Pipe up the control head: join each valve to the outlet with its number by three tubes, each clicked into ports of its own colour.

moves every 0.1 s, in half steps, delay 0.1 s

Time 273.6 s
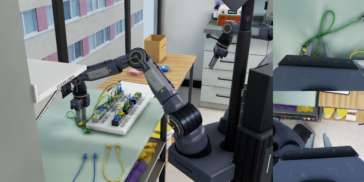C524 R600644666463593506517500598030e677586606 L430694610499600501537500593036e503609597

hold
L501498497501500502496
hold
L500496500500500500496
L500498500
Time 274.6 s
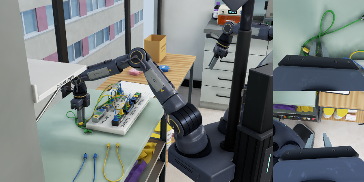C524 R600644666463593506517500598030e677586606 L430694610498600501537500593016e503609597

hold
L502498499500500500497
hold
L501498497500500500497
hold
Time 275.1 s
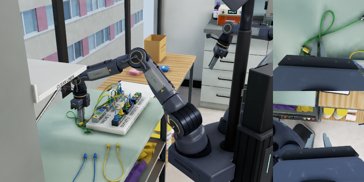C524 R600644666463593506517500598030e677586606 L430693610498600500537500593003e503609597

hold
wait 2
L500476500
L497454499501500502500
L497440499502500504500
L499436498502498506500
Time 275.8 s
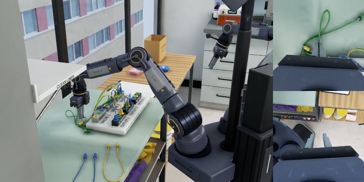C524 R600644666463593506517500598030e677586606 L429689610498600501537500593003e504607596

L497432497503498507500
L494430496504496509500e520476490
L493432494505496511500
L493434494504496514500
L491434495504496514500
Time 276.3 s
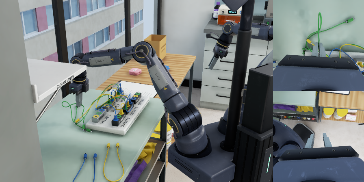C524 R600644666463593506517500598030e677586606 L428671609490599504535500594003e509600592

L491432495505496513500
L491432493505496513500
L491432493504496514500
L491434493504496514500
L491436493505496511500e511488491
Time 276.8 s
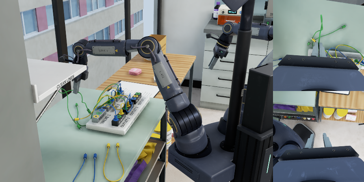C524 R600644666463593506517500598030e677586606 L425653608478597507531500595003e515593587

L491440495504498509500e506494493
L493450494503498507500
L496470495
hold
hold
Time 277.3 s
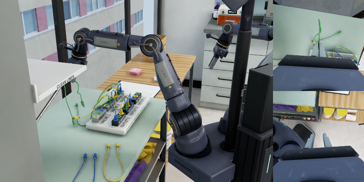C524 R600644666463593506517500598030e677586606 L423639607470595509529500596003e516591584

hold
hold
hold
hold
hold
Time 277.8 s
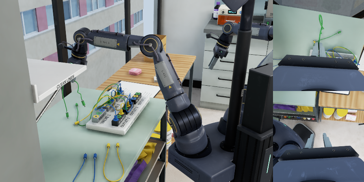C524 R600644666463593506517500598030e677586606 L423639607470595509529500596003e516591584

hold
hold
hold
hold
hold
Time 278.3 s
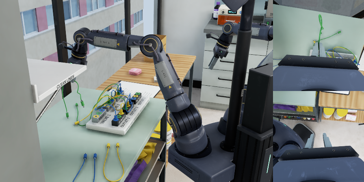C524 R600644666463593506517500598030e677586606 L423639607470595509529500596003e516591584

L492494492500494500500
L484488487499488503500
L475484482498478505500
L469482478499470507500
L465488473500462511500
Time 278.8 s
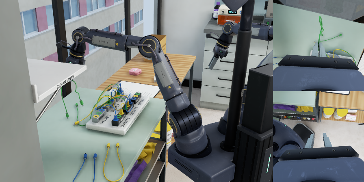C524 R600644666463593506517500598030e677586606 L419637605468594505520501598003e514592585

L462492470499456513500
L460496471500456515500
L461500473500460515500
L466502475501468513500
L470506476501478508500
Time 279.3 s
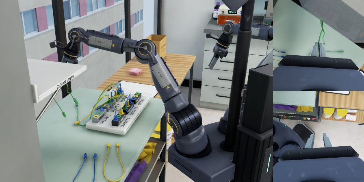C524 R600644666463593506517500598030e677586606 L409636598458590491481502598003e509598589

L488514472502490504500
L506524467e516494506
L515534459500500500500e524486505
L519542453501500497500e521484498
L520546448e516482491
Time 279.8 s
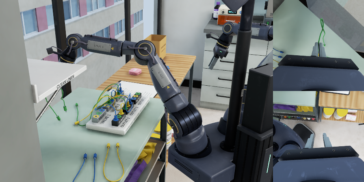C524 R600644666463593506517500598030e677586606 L406641590456589487471500596003e510599591

L519548447500500496500e512484488
L521548448500500496500e506486489
L520548448502500495500e504488488
L520548448502500495500
L521550448501500493500
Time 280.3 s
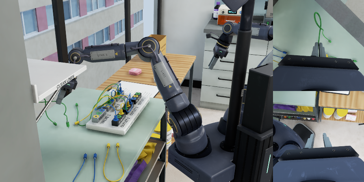C524 R600644666463593506517500598030e677586606 L411655576459591488471500596003e513594588

L522548450501500493500
L521550448502498495500
L520550450502500495500
L521550452502500495500
L521550452502500495500
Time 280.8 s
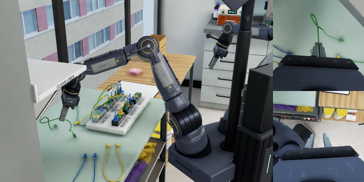C524 R600644666463593506517500598030e677586606 L417669562464593489471500596003e511592582

L522552450500500496500
L522552450500500496500
L520550455502500495500
L517550458e476510484
L515548463501500497500
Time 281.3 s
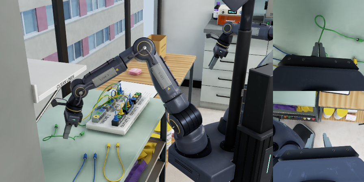C524 R600644666463593506517500598030e677586606 L422683549469595491471500596003e507592575

L513540473
L508528482
L504514490
hold
hold
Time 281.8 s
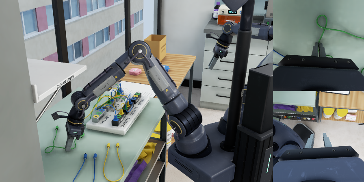C524 R600644666463593506517500598030e677586606 L424693543470595491471500596003e502594573

hold
L502498499500500500518
hold
hold
hold
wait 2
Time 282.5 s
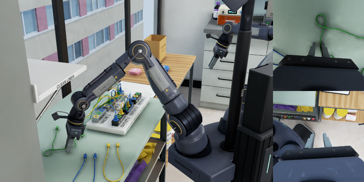C524 R600644666463593506517500598030e677586606 L425693543470595491471500596021e502594573

L501488497
L501472497497504499500
L501458502496512500500
L502450506491526499500
L502448510484540498500
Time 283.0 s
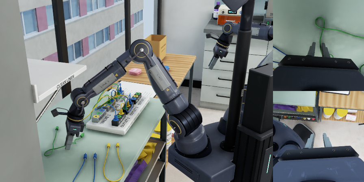C524 R600644666463593506517500598030e677586606 L424688543470595491475502597021e505592572

L501450519480550498500
L501456528477554497500
L501466534477554497500
L503474538475556497507e523492508
L502482540475556497500
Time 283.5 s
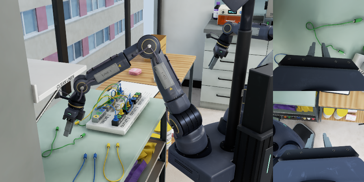C524 R600644666463593506517500598030e677586606 L425676549468594487520520596021e512587570

L502486540474554496500
L502490540475554493500
L504494540475554493500
L503496538474554494500
L503498538474554494500
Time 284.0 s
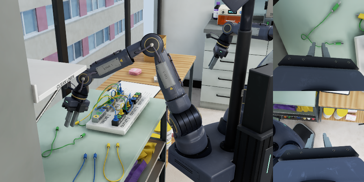C524 R600644666463593506517500598030e677586606 L425673560464592483565538566021e516585572

L503498538475554493500
L503498538475552493500
L503500538473552492500e504502516
L503500538473552492500e503504518
L503500538473552492500
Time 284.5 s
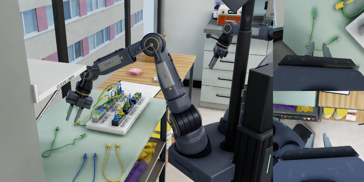C524 R600644666463593506517500598030e677586606 L425673571461590479589542515028e518585574

L504500540472552490500
L502500540470552491500
L502502540470552491500
L502504542471550488500
L504508546471550488500
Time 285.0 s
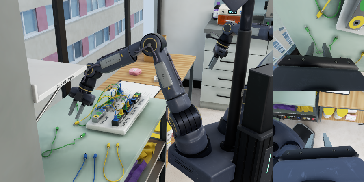C524 R600644666463593506517500598030e677586606 L426673582457587475586530459028e518587578

L503512549471550488500
L503514549472546490500
L501520545475540491500
L503522538482530492500
L502524530489518494500e496518528
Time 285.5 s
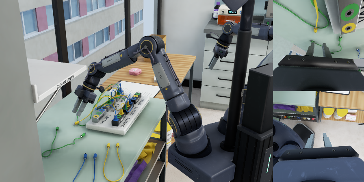C524 R600644666463593506517500598030e677586606 L426677596455584471561505421028e516591584

L502518521497508497500
L502510510500504500500
hold
L502498499500500500500
hold
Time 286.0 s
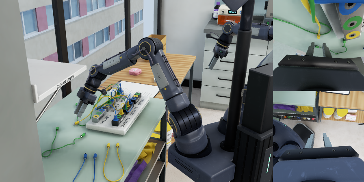C524 R600644666463593506517500598030e677586606 L426681600454584471553500415028e515594588

hold
hold
L498520496499500503500
L497540497500500504500
L497546497
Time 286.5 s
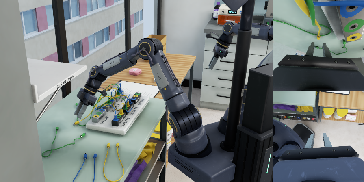C524 R601644666463593506517500598030e677586606 L426684600453583470553500415028e515595589

L497538499
L499524498
hold
hold
L501498497500500500472
hold
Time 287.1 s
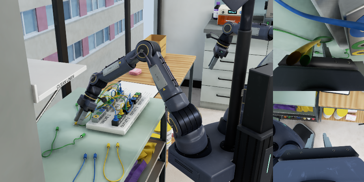C524 R600644666463593506517500598030e677586606 L425691600453583470553500415028e513598593

hold
hold
hold
hold
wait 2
L502476499501500502500
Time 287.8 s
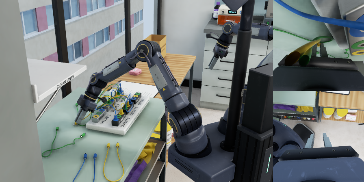C524 R600644666463593506517500598030e677586606 L425691600453583470553500415011e513598593

L502454499505496502500
L502442499516486506500
L502440499526476511500
L507436501537466515500
L510438504543462515500e534466468
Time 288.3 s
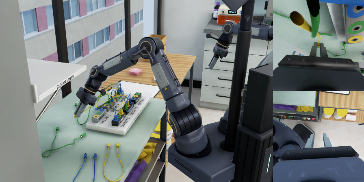C524 R600644666463593506517500598030e677586606 L426680601451584475561512422011e516592587

L516440508547460513500
L522446510548458510500
L526454515547458509500
L528462516546458507500
L534466518548458506500
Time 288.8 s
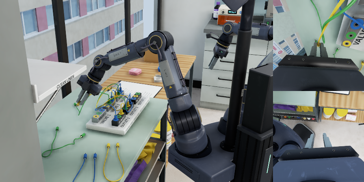C524 R600644666463593506517500598030e677586606 L430665603448585492580546463011e526583577

L536470520551458503500
L540476522550458501500
L542482522549460497500
L542486524548460495500
L545490525550460494500e540492486
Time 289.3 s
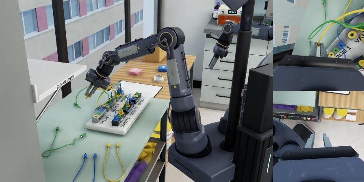C524 R600644666463593506517500598030e677586606 L440658609445583510583552520011e536578570

L546496528551460492500e541494489
L548500527549462488500
L549512529548462486500
L549524529548464486500
L539534527540470488500
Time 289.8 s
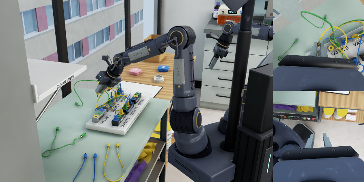C524 R600644666463593506517500598030e677586606 L453658617445579528569524568011e546576566

L530540520532478489500
L521544515518488492500
L516540513
L509524507500498500500
L505510502
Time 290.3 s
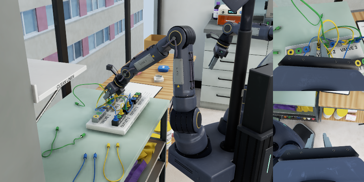C524 R600644666463593506517500598030e677586606 L461669623446575537557500582011e545577568

L502502499
hold
hold
hold
hold
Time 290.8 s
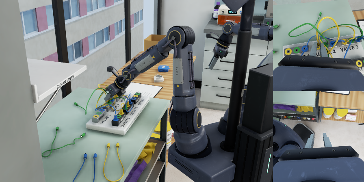C524 R600644666463593506517500598030e677586606 L461671624445575536556500583011e545577569

hold
hold
hold
hold
L501506497
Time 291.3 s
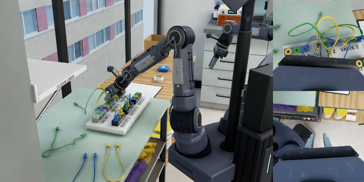C524 R601644666463593506517500598030e677586606 L461671624445575536556500583011e545577569

L501512497503500501500
L501512497
L501510497
L502510499
L501510497499500498500
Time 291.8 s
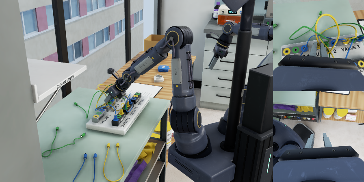C524 R600644666463593506517500598030e677586606 L461673623445575537556500583011e543577570

L501512497
L503518497498500496500
L502522495498500494500
L502524495495500493500
L502530495
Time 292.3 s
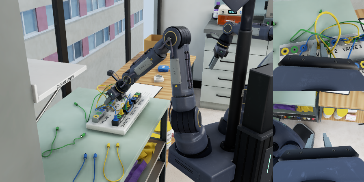C524 R601644666463593506517500598030e677586606 L461676623445575537556499583011e540578570

L502528495495500493500
L503526492
hold
hold
L502518495
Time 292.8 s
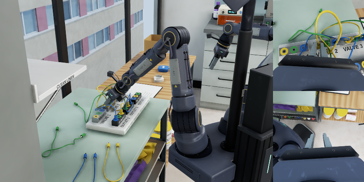C524 R601644666463593506517500598030e677586606 L461677624446575537556500583011e539578571

L502508495496500495500
L503502497499498498500
L503498497
L503496497
hold
